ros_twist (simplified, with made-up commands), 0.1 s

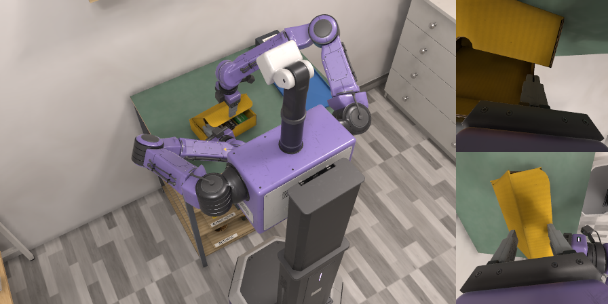R 478 -28 177, 19 1 -98, -98 -6 -19, 62. L 480 66 105, 96 10 -28, -11 99 -5, 2. Base. Camera -555 497 1475, 53 -26 -81, -51 -86 -6

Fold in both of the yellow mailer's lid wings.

right_twist: {linear: {x: 0.000, y: 0.000, z: 0.000}, angular: {x: 0.00, y: 0.00, z: 0.00}}
right_gripper: {position: 0.062}
left_twist: {linear: {x: -0.003, y: -0.003, z: 0.004}, angular: {x: 0.02, y: -0.02, z: -0.02}}
left_gripper: {position: 0.020}
cmd_vel: {linear: {x: 0.000, y: 0.000}, angular: {z: 0.00}}
